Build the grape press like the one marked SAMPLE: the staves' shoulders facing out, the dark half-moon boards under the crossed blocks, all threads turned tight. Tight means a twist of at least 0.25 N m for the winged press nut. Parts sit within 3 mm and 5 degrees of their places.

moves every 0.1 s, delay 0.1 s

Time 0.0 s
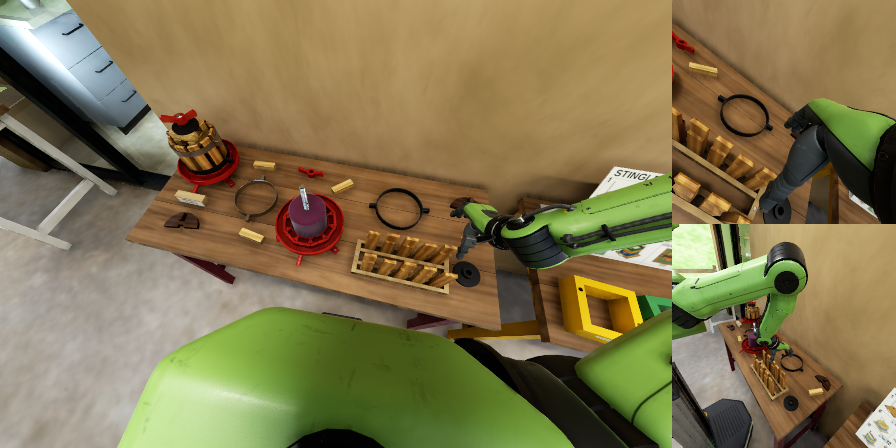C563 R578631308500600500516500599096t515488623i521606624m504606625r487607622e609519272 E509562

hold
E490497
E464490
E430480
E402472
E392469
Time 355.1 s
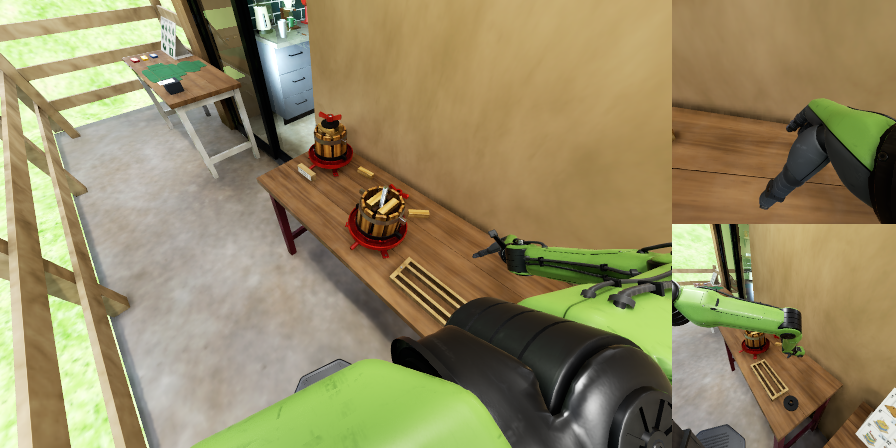C553 R634671345486593534588496547067t515490624i515602625m506544574r490540566e618569273 E477553

hold
R500499499
R500500499500500500500
hold
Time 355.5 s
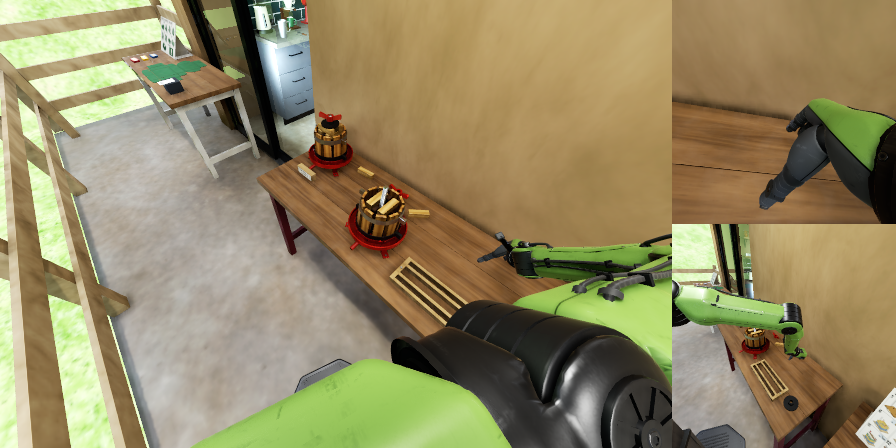C553 R636671343485593532588498547067t515490624i515602625m506544574r490540566e618568274 E477553

hold
Rt500499500i501502500m500500505
Ri504503500m499502521
Rt500498500i507503500m499523542
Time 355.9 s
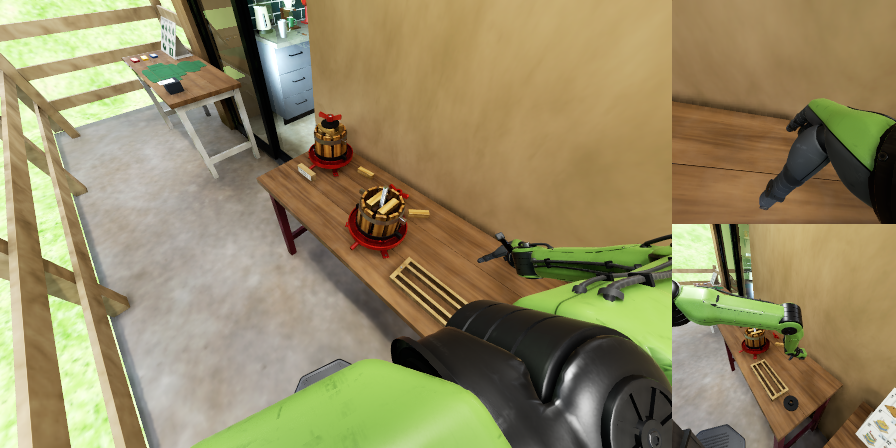C553 R636671343485593532588498547068t515490624i516603625m506543581r490540566e618568274 E477553

Rt500498499i507502499m500555544
Rm501554529
Ri502501500m501537511
Ri501501500m501518500
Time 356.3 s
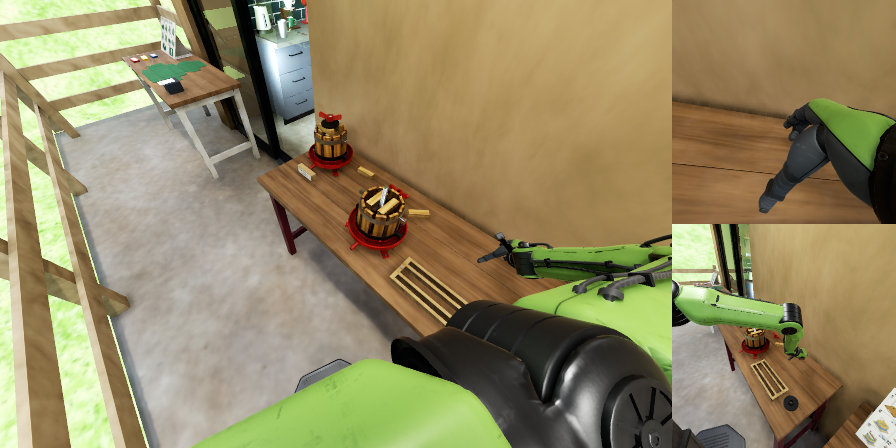C553 R636671343485593532588498547096t515488623i523606624m506597626r490540566e618568274 E477553

hold
hold
Rm500502500 B502500500
B509500502
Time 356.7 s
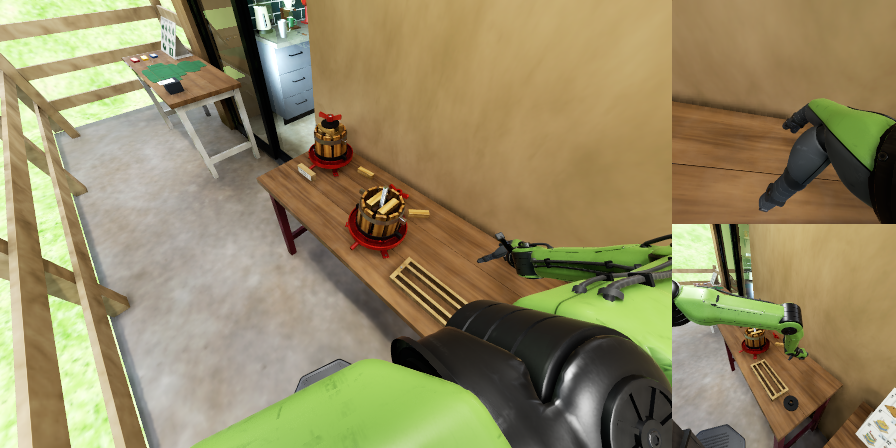C553 R636671343485593532588498547096t515488623i523602625m506606625r490540566e617568274 E477553

B518500504
R499500502 B529500506
B538500509
B547501511
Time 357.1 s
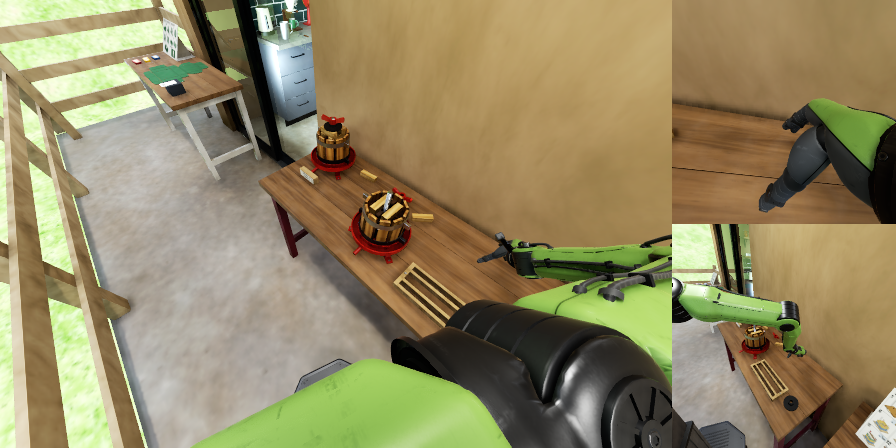C553 R636671344485593533588498547096t515488623i523602626m506606625r490540566e617568275 E477553

B554501513
B561501512
B566501511
B570501513
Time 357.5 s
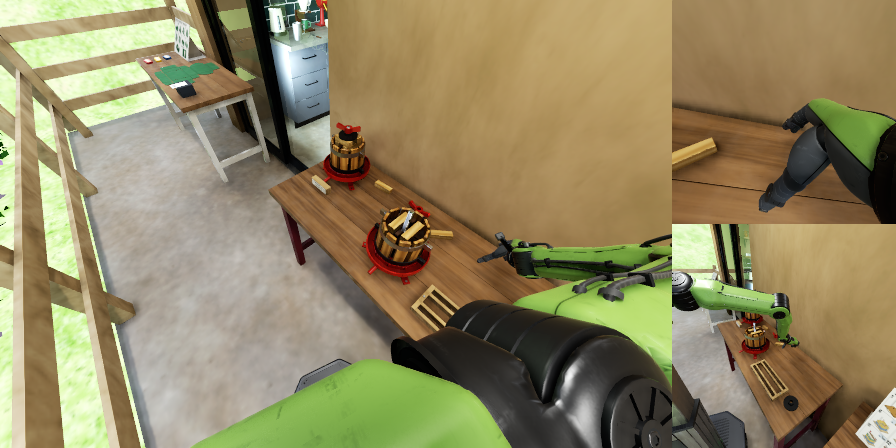C553 R636671344485593533588498547096t515488623i523602626m506606625r490540566e617568275 E477553

B572501513
B573501513
B572501513
B570501513
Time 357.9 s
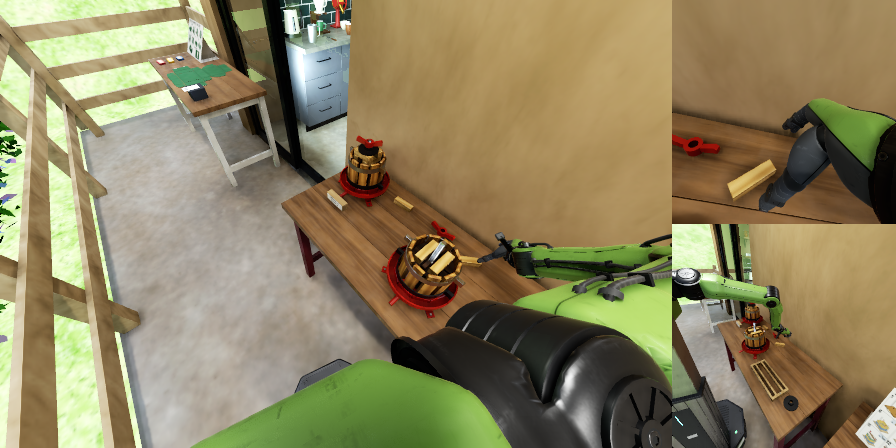C553 R636671343485593532588498547096t515488623i523602626m506606625r490540566e618567274 E477553

B567501512
B562501511
B556501510
B549501509
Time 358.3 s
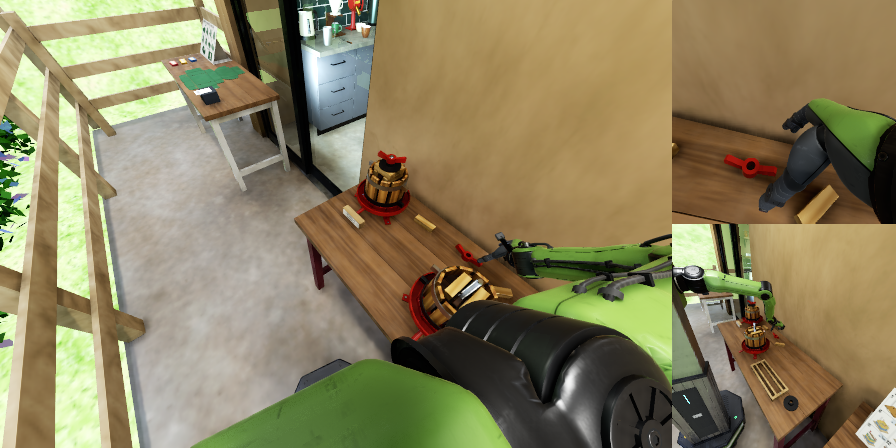C553 R636671343485594532588498547096t515488623i523602625m506606625r490540566e618567274 E477553

B541500507
B532500505
B522500504
B512500503
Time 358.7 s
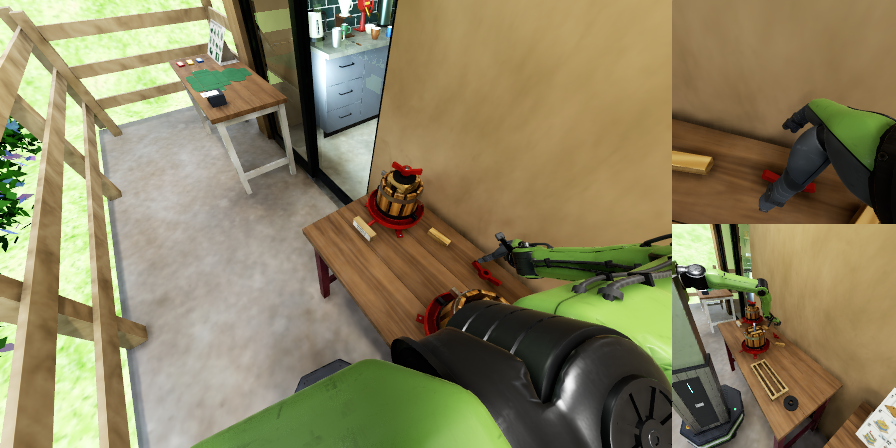C553 R636671343485594532588498547096t515488623i523602625m506606625r490540566e618567274 E477553

B508500506
B516500518
R499499500 B528501533
B534501539
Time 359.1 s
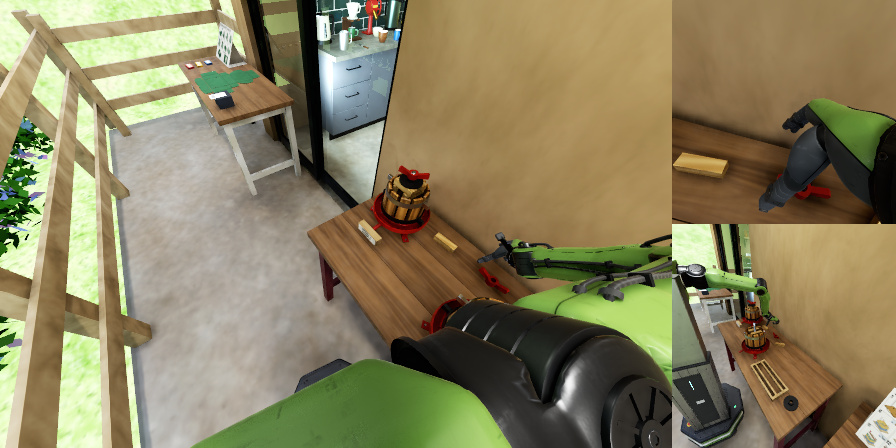C553 R635671345485593533588498547096t515488623i523602625m506606625r490540566e616568277 E477553

B528501531
B514500514
R503498493
hold
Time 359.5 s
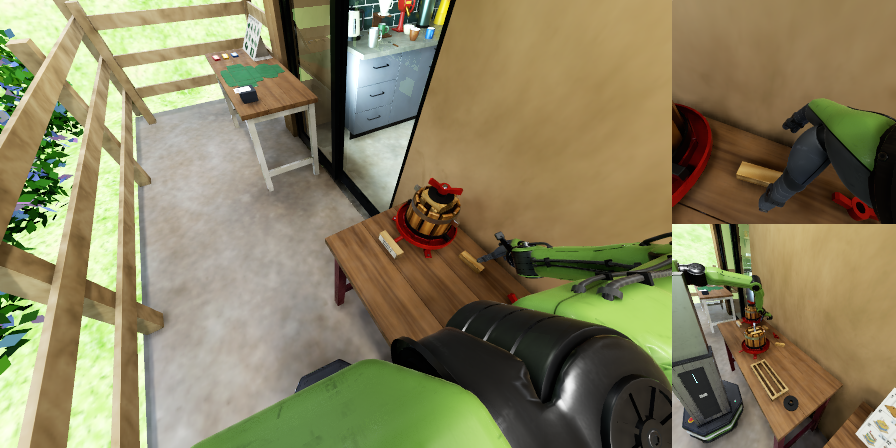C554 R636671343486594532588498547096t515488623i523602625m506606625r490540566e619567273 E477553

hold
hold
hold
hold
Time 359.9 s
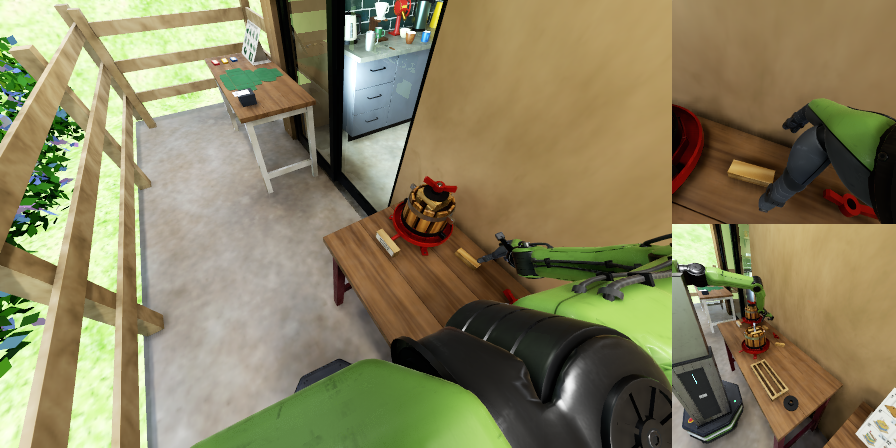C553 R636671343485594532588498547096t515488623i523603625m506606625r490540566e618567273 E477553

hold
hold
hold
hold
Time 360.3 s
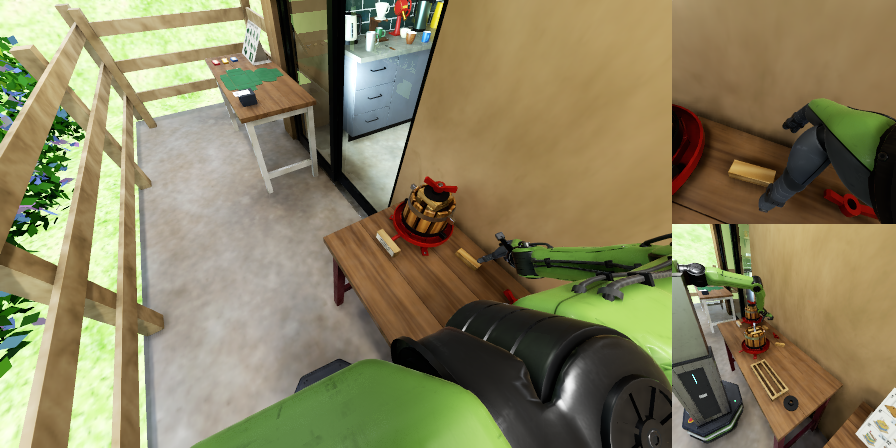C553 R636671344485593532588498547096t515488623i523603625m506606625r490540566e617568275 E477553

R503502502501499500500t500506502i500499500m500498500
R506505501502498500500t500517502i500491500m500489500
R506512499503497500500t500517502i500490500m500488500
R503519500503496501500t500512500m500489500
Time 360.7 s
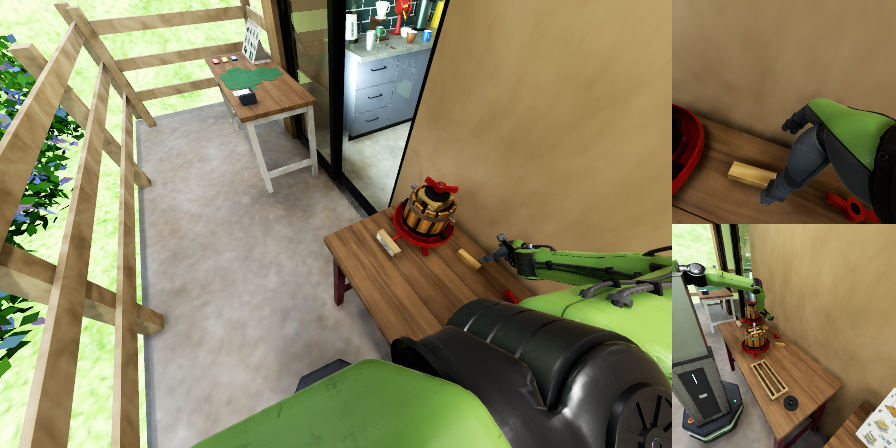C553 R638673344484593534587497549079t515501625i523594626m506597625r490540566e618574269 E477553

R499525502503496500500t500509499i500492499m500488500
R495527504503497500500t500510500i500490500m500488500
R492525504502497500500t500512500i500489500m500488500
R492520503t500505500i500489500m500489500
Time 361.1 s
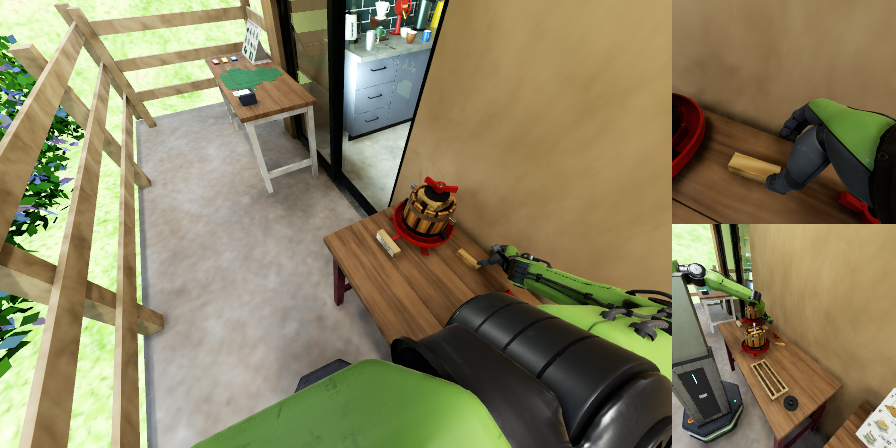C553 R636684345482591536585495553055t515513625i523583626m506583626r490540566e613592261 E477553

R496511502501499500500t500502500i500495500m500495500
Rt500502500i500496500m500496500
R500499501t500504499m500498499
Rt500502500m500498500
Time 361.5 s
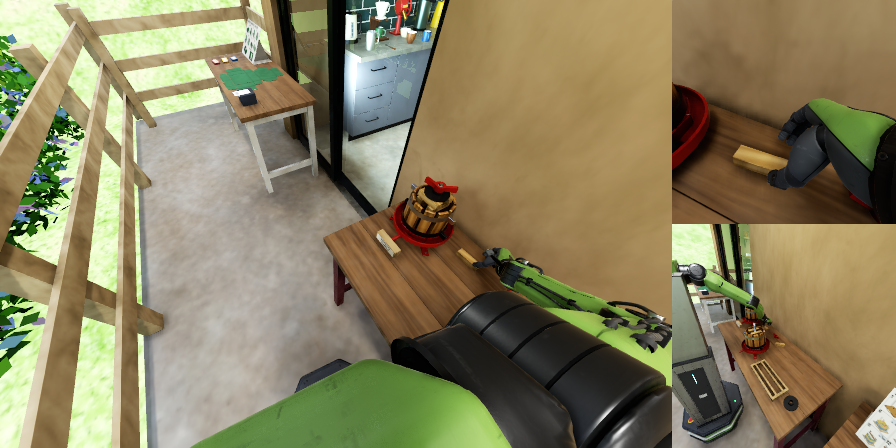C553 R635687345482591537584495554045t515517624i523577626m506577625r490540566e611596260 E477553

R500500500t500504499i500497499m500497499
R501505501500499499500t499499500i500499500m500499500
R501511502501499499500
R501516502501499500500m500501500
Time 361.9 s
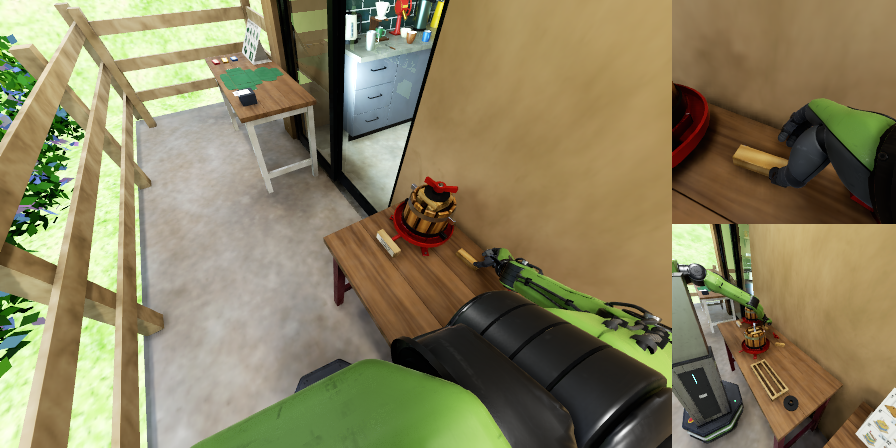C553 R635689346482591537584494555042t515518624i523575625m506575625r490540566e609599261 E477553

R501517502501499500500
R501517501
R500516500
R500514500500500500500
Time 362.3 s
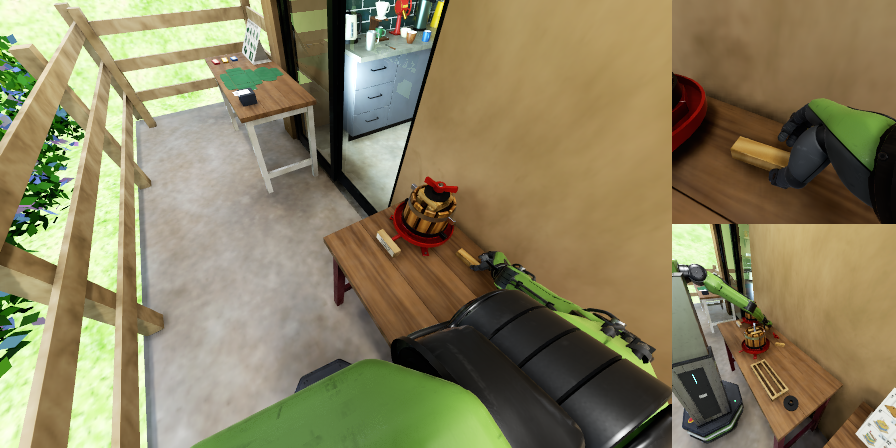C553 R635696346482591538583494555043t515518624i523575626m506576625r490540566e603607262 E477553

R500511501
R500506500500500500500
R500502500
hold
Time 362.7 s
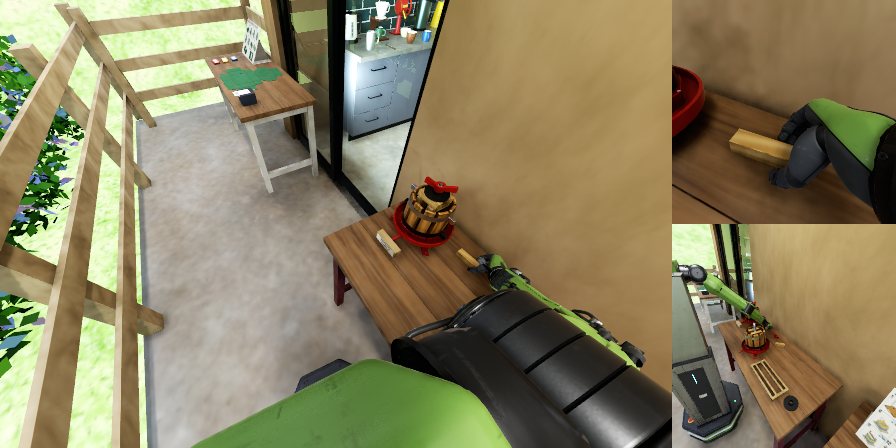C553 R635699346482591538583493555043t515518624i523575626m506576625r490540566e600609264 E477553

Rt500504501i500495500m500497501
Rm500496501
Rt500505500i500494500m500495500
Rt500506500i500494500m500494500
Rt500506500i500494500m500494500
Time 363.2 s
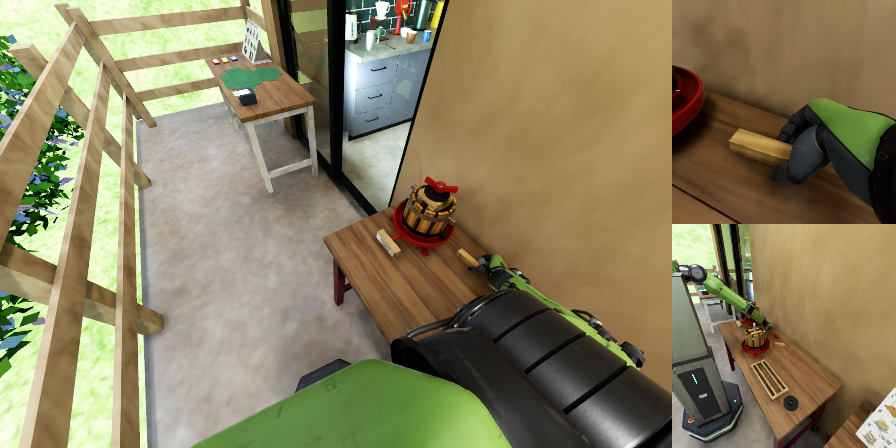C553 R635699346482591538583493555034t515522625i523570626m506571625r490540566e600610264 E477553

Rt500505500i500494500m500495500
Rt500505500i500494500m500494500
Rt500501500i500499500m500494500
Ri500500499m500497499
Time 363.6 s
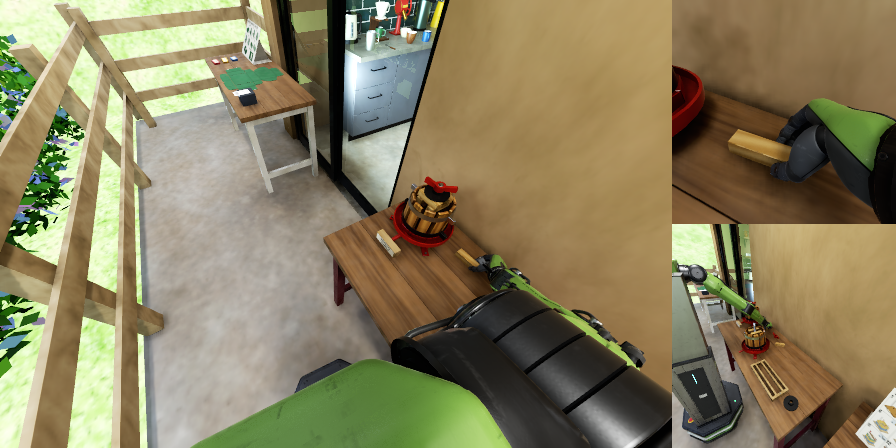C553 R636699346482591538583493555024t515526625i524565626m506565626r490540566e600609264 E477553

Rt501508498i500495498
Rt501514496i499492498m500497498r500500497
Rt501518495i499491498m500494497
Rr500500497
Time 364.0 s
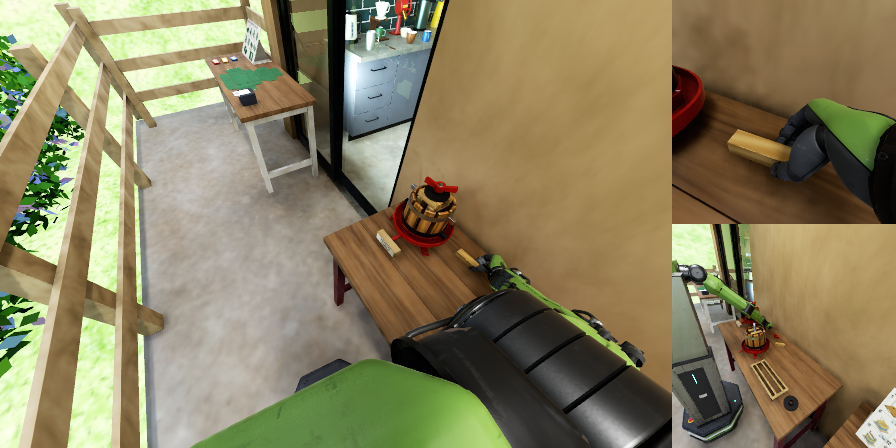C553 R635699346482591538583493555023t515527625i524565626m506565625r490540564e600610264 E477553

Ri499491497r500500497
Rr500500497
Rt502515496
Rt502516496r500500497
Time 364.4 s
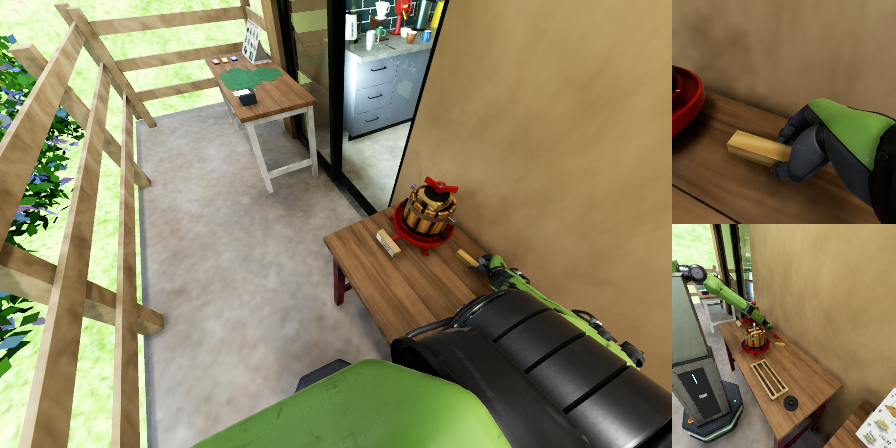C553 R635699346482591538583493555022t514527624i524564625m507564625r490540560e600610264 E477553

R500498500
R500492500
R500484500t503516496r500501498
R501478500
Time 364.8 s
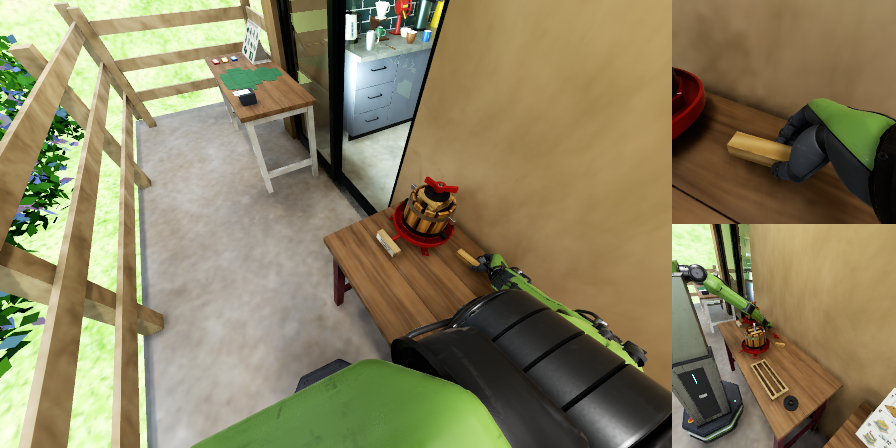C553 R636696346482591538583493555022t514527625i524564625m507564625r490541558e603607262 E477553

R501475500499501500500
R504474503498505497500r500501499
R507473506498509494500
R508470508499513491500
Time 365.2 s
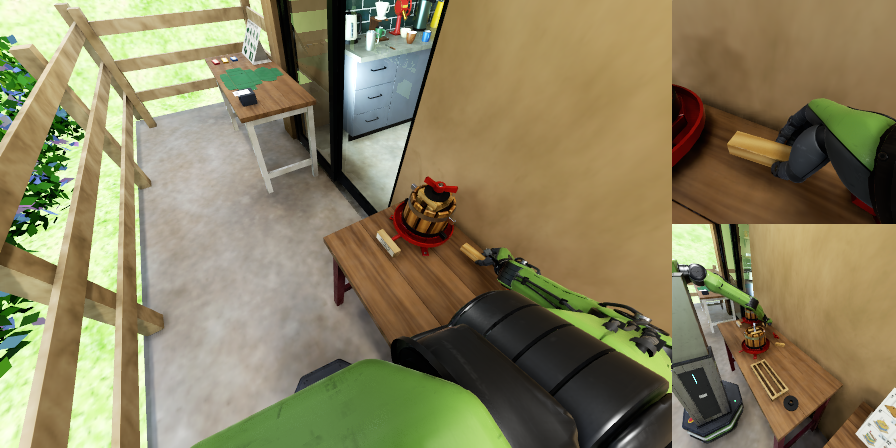C553 R637685347488592537586491550022t515527625i524564625m507564625r490542556e610597262 E477553

R507466509500515490500
R503463509502515489500
R499461507503515489500
R493459504504514488500
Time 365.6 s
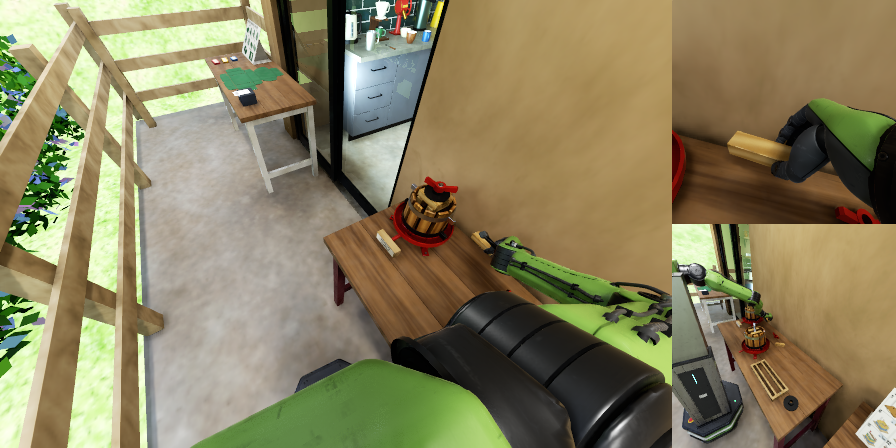C553 R640671351510591540592477531022t515527625i524564625m507564625r490542556e614588266 E477553

R489457502505513488500
R483456500507512489500
R478455497508510489500
R470456494507507490500
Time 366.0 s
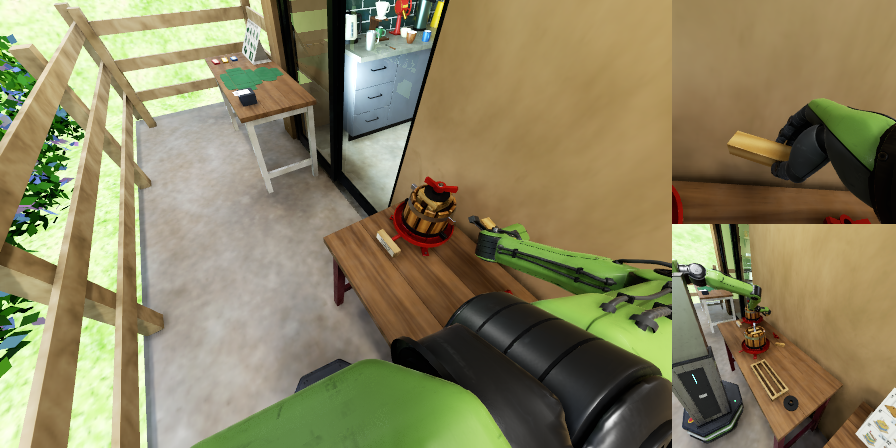C553 R634653351531584544591460512022t515527625i524564625m507564625r490542556e616578271 E477553

R463459492506504492500
R456467490505500496500
R451475488503496500500
R448482487501492503500
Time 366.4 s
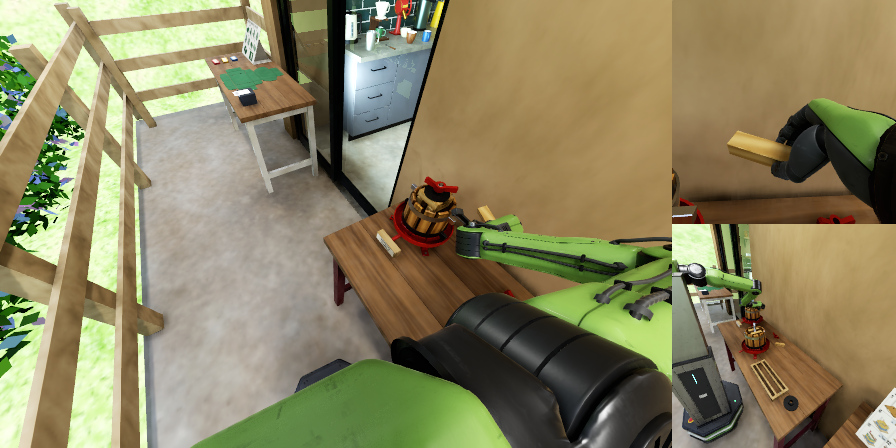C553 R617638347537578550588453508022t515527625i524564625m507564625r490542556e616572276 E477553

R448486486499490504500
R451489486498489506500
R456491487497490506500
R465493490498491506500
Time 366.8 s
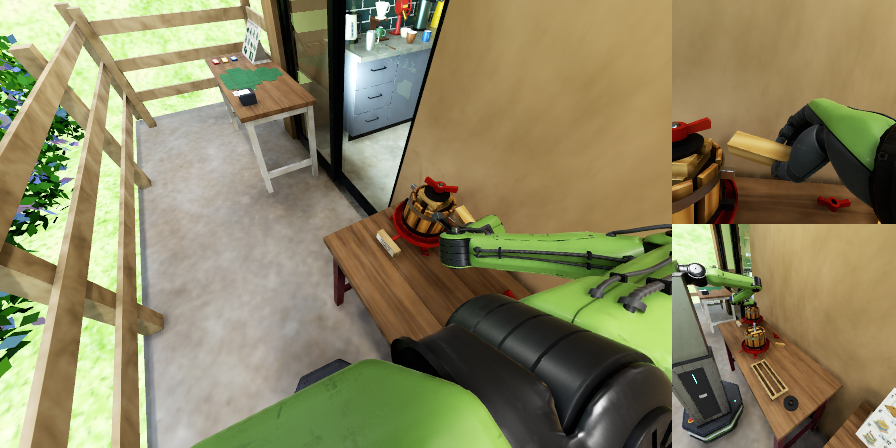C553 R597633342524581553589459521022t515527625i524564625m507564625r490542556e616568278 E477553

R475495493499493504500
R486498496499496503500
hold
hold
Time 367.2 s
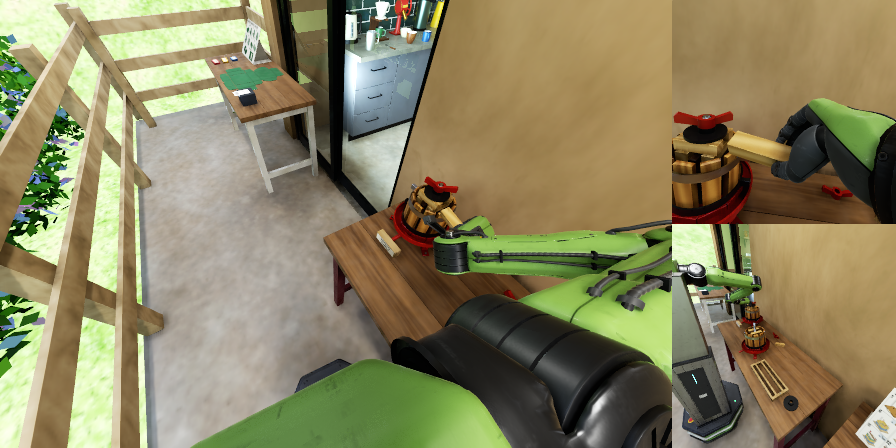C553 R590632340518583553589464527022t515527625i524564625m507564625r490542556e616568279 E477553

hold
hold
B494500498
B483500494
B470500488
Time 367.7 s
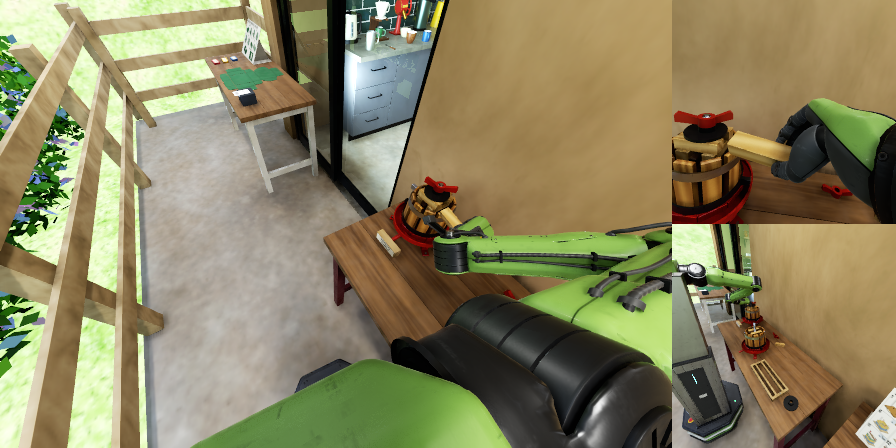C553 R590632340518583553589464528022t515527625i524564625m507564625r490542556e617568276 E477553

B459501481
B449501476
B441502475
Rt504517495r500501499 B436502475
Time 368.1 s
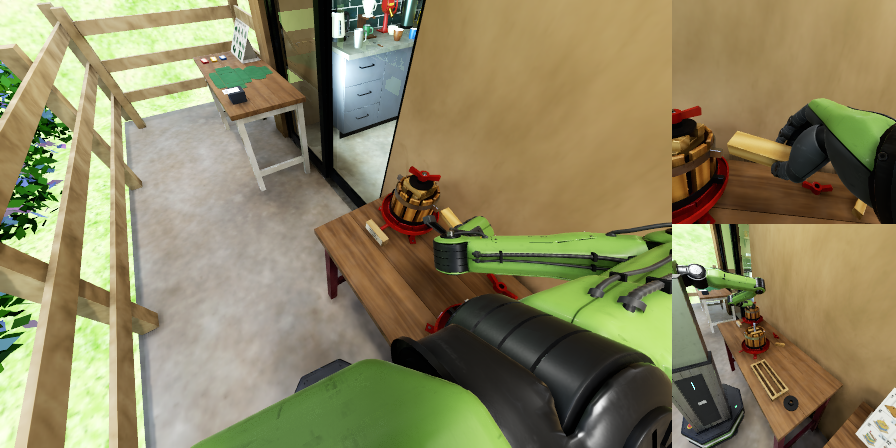C553 R590632340517583553589464527022t515527625i524564625m507564625r490542556e618568274 E477553

B433502473
R500499499 B431502474
B432502474
B436502476
